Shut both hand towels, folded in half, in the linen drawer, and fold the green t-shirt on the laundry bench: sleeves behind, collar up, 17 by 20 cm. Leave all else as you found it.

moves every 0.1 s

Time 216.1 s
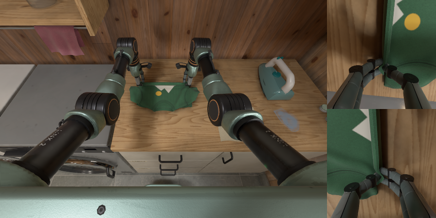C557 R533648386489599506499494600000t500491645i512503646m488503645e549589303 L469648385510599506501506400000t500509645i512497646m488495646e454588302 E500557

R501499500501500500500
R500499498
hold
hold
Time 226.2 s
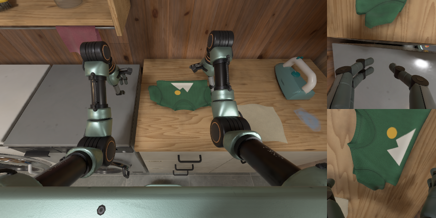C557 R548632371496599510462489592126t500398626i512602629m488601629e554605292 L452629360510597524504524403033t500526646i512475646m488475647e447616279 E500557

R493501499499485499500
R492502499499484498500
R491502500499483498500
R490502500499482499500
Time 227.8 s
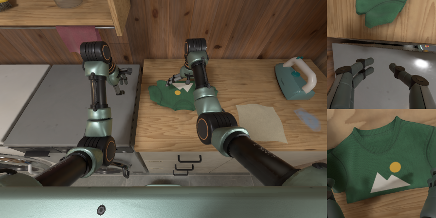C557 R531642371499600501401499517126t500398626i512602629m488601629e542601293 L452629360510597524504524403033t500526646i512475646m488475647e448616279 E500557

R489511499499487499500
R491508499500490499500
R495504498500495500500
hold
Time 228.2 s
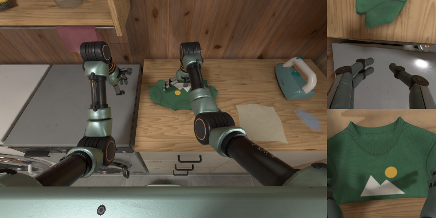C557 R527646371500600500400500503126t500398626i512602629m488601629e540600293 L452629360510597524504524403033t500526646i512475646m488475647e448616279 E500557

R501499499500500500500
hold
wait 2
R500503499
R500508499500500501500
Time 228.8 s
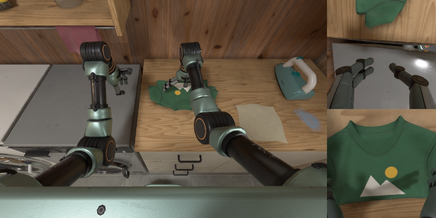C557 R527648371500600500400500503126t500398626i512602629m488601629e540600293 L452629360510597524504524403033t500526646i512475646m488475647e448616279 E500557

R501512498
R501513498501500501500
R501512499501500501500
R500510499
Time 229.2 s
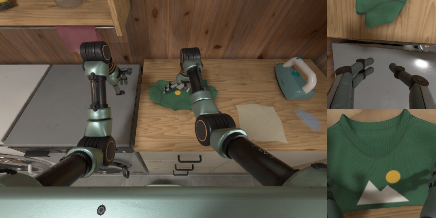C557 R527653371498600500400498503126t500398626i512602629m488601629e541601292 L452629360510597524504524403033t500526646i512475646m488475647e448616279 E500557

R500505499
hold
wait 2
R500500498
hold
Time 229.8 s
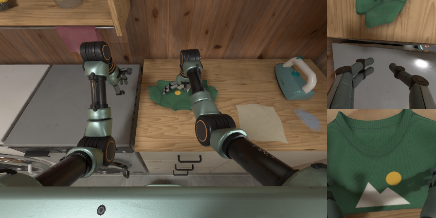C557 R527654371498600500400498503126t500398626i512602629m488601629e541602292 L452629360510597524504524403033t500526646i512475646m488475647e448616279 E500557

R501501499
R501501499
R501501499
R500501499
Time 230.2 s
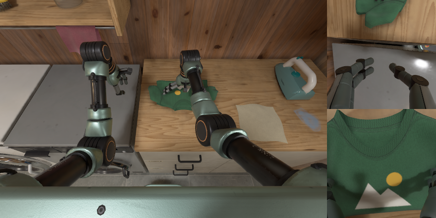C557 R527655371498600500400498503126t500398626i512602629m488601629e541602292 L452629360510597524504524403033t500526646i512475646m488475647e448616279 E500557

hold
R500501499
hold
R500501498
Rm500502499
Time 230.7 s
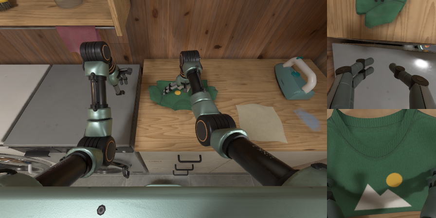C557 R527656371498600500400498503126t500398626i512602629m488601629e541602292 L452629360510597524504524403033t500526646i512475646m488475647e448616279 E500557

hold
Rm500501499
R501500499
Ri500501500
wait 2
Ri500499500
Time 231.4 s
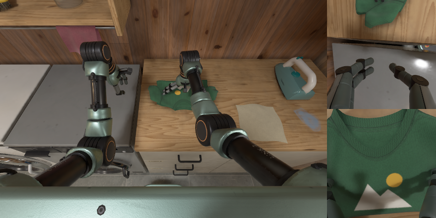C557 R527656371499600500400499503126t500398625i512603628m488602629e541602292 L452629360510597524504524403033t500526646i512475646m488475647e448616279 E500557

hold
R500500499500497501500t500499500i500499500
R500500499500494501500
R501500499500491500500
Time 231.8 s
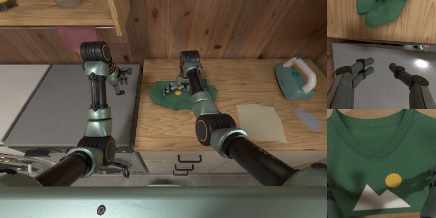C557 R527656371498600500400498497126t500396625i512602629m488602629e541602292 L452629360510597524504524403033t500526646i512475646m488475647e448616279 E500557

R501500499500489500500
R501500499500488500500t500501501i500500499
R501501498500488500500t500502501
R500500498500488500500i500501499
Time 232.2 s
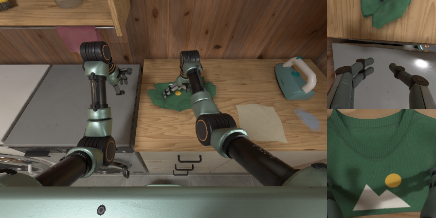C557 R527656371498600500401498483126t500397625i512600630m488602629e541601292 L452629360510597524504524403033t500526646i512475646m488475647e448616279 E500557

R500501498500488500500t500502501m500502499
R500501499500488500500i500503497
R500500499500488500500i500503497m500501499
R500500499500489501500m500499500
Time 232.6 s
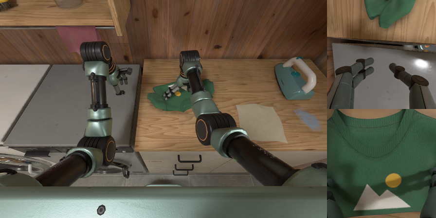C557 R527656371498600500406498466126t500398625i512601630m488603628e541601293 L452629360510597524504524403033t500526646i512475646m488475647e448616279 E500557

R501501499500491501500m500499501
Ri500504497
R500501498500498500500i500504496
Ri500504497
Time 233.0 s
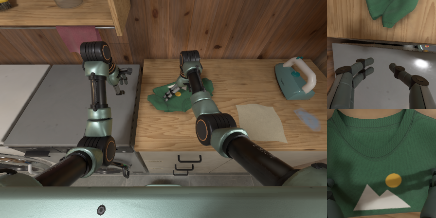C557 R527656371499600500408499461126t500398625i512602629m488603628e541601293 L452629360510597524504524403033t500526646i512475646m488475647e447616279 E500557

R500500499i500503497
Rm500499500
Ri500501499
Ri500500499m500498501
Ri500500499
Ri500500499
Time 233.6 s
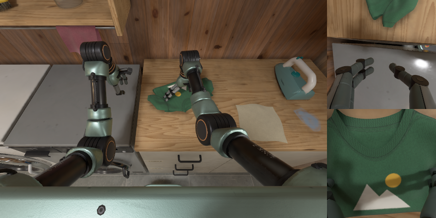C557 R527656371498600500408498461126t500398625i512600630m488601629e541601293 L452629360510597524504524403033t500526646i512475646m488475647e448616279 E500557

Ri500502498m500500499
Ri500503497
Ri500504497
Ri500504497m500503498
Ri500504497m500504497
Rm500504497
Ri500500501m500503498
Ri500499501m500502498
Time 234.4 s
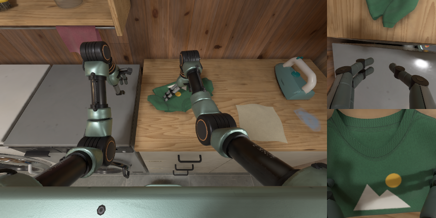C557 R527656371499600500408499461126t500398625i512605627m488604627e541601292 L452629360510597524504524403033t500526646i512475646m488475647e448616279 E500557

hold
Ri500498501m500499501
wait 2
Rm500499501
R500500499500498501500
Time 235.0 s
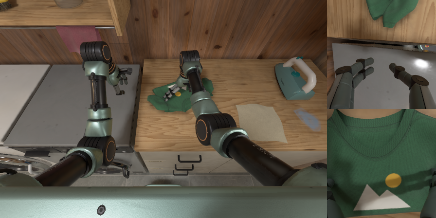C557 R527656371499600500408499460126t500398625i512603628m488603628e541601292 L452629360510597524504524403033t500526646i512475646m488475647e448616279 E500557

R500500499500495501500
R501501499500493501500m500499501
R501501499500491500500
R500500498500490500500t500500501m500498501
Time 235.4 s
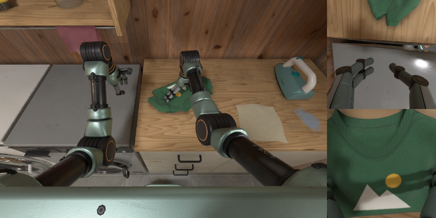C557 R527656371499600500412499453126t500398625i512602628m488603628e541601293 L452629360510597524504524403033t500526646i512475646m488475647e448616279 E500557

R500500498500489501500
R500501499499489501500i500499500
R501501499500488500500m500499500
R501500499500487500500t500502501m500500499
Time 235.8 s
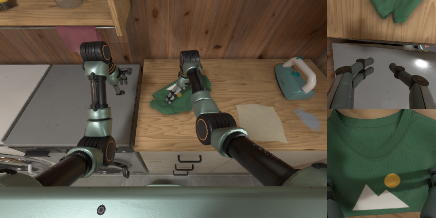C557 R527656371498600500421498439126t500397625i512600630m488600630e541601293 L452629360510597524504524403033t500526646i512475646m488475647e448616279 E500557

R501501498500487500500
R501501499500486500500t500502501i500503498m500503498
R501501498500486500500i500504497m500505496
R501501498500486500500i500504497
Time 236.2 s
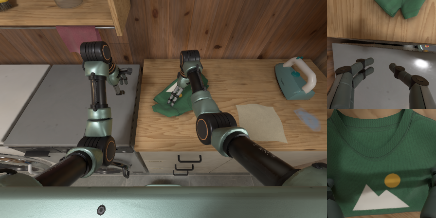C557 R527656371498600499432498427126t500398625i512602629m488601629e542601293 L452629360510597524504524403033t500526646i512475646m488475647e448616279 E500557

R500500498500486500500m500503497
R499500499500485500500
R500500499500485500500i500500499
R500500499500486500500i500499500m500504497
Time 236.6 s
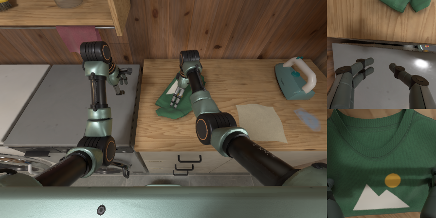C557 R527656371499600499450499413126t500398625i512601629m488601629e541601293 L452629360510597524504524403033t500526646i512475646m488475647e448616279 E500557

R500501499500486500500
R500500499500486500500m500504497
R501500499500486500500i500503498m500499500
R501501499500486501500m500498502
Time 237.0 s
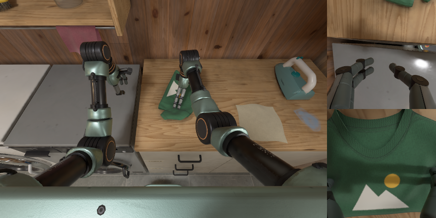C557 R527656371499600499465498406126t500398625i512600630m488605626e541601293 L452629360510597524504524403033t500526646i512475646m488475647e448616279 E500557

R501501499500486501500i500503497
R500500498500487500500i500501499
R500500498500488500500m500499501
R500500498500489500500
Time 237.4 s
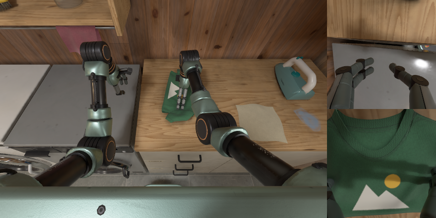C557 R527656371499600499484499401126t500398625i512602628m488603628e541601293 L452629360510597524504524403033t500526646i512475646m488475647e448616279 E500557

R500500499500489500500m500499501
R500501499499490500500m500499501
R500500499499491500500m500498501
R500500498500492500500
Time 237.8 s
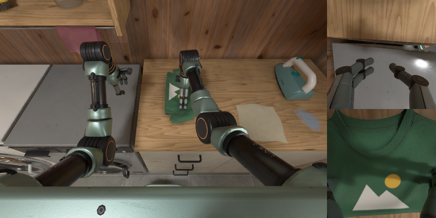C557 R527656371499600499496499400126t500398625i512603628m488602629e541600293 L452629360510597524504524403033t500526646i512475646m488475647e447616279 E500557

hold
Rm500499500
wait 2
Rm500501498
R501501499m500502498
Rm500503497
Ri500501500m500504497
R501498499i500499500
